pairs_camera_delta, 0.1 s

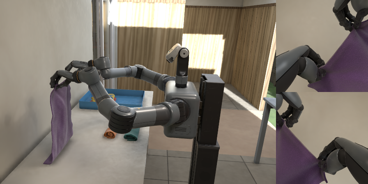R -409 -94 1422, -69 67 28, -72 -58 -38, 0, tips 15 43 121, 24 54 124, 6 54 124, -13 49 121. L -427 -30 1261, -68 67 28, 67 73 -13, 0, tips 16 -41 122, 24 -56 125, 6 -54 124, -13 -50 121. Base. Camera 1605, 3 -95 -30

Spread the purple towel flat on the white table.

R: position x=+2 y=+0 z=+0 thumb thumb_x=+6 thumb_y=+27 thumb_z=-14 index index_x=-2 index_y=-18 index_z=-9 middle middle_x=+0 middle_y=-9 middle_z=-4 ring ring_x=+0 ring_y=+0 ring_z=+0 | L: position x=+2 y=-1 z=+0 thumb thumb_x=+6 thumb_y=-29 thumb_z=-15 index index_x=-2 index_y=+20 index_z=-9 middle middle_x=+0 middle_y=+9 middle_z=-4 ring ring_x=+0 ring_y=+0 ring_z=+0 | base forward=+0 left=+0 turn_left=+0.0
